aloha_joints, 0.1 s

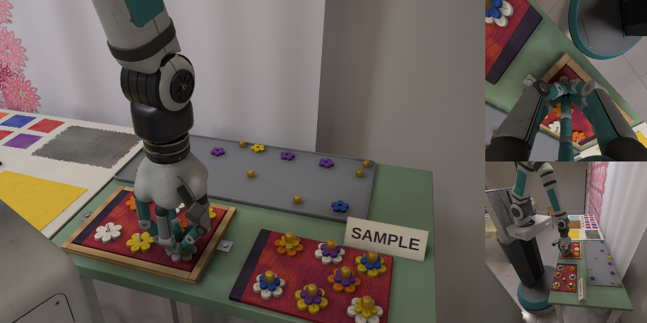R joints -8 23 142 1 16 -95, 377 44 43, 0 0 -100, -21 98 0, 12, tips 0 -13 146, 14 -5 147, 8 11 147, -9 12 147, -14 -5 147. Torso joints 696. Base. Camera 65 -366 491, 63 56 -53, 65 -76 -3
[-0.132, 0.396, 2.470, 0.012, 0.278, -1.657, 0.07, 0.000, -0.013, 0.146, 0.014, -0.005, 0.147, 0.008, 0.011, 0.147, -0.009, 0.012, 0.147, -0.014, -0.005, 0.147, 0.696, 0.000, 0.000, 0.000]

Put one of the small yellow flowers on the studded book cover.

[-0.132, 0.395, 2.470, 0.012, 0.279, -1.657, 0.00, 0.000, -0.011, 0.145, 0.009, -0.003, 0.145, 0.006, 0.008, 0.145, -0.006, 0.008, 0.144, -0.011, -0.003, 0.144, 0.696, 0.000, 0.000, 0.000]
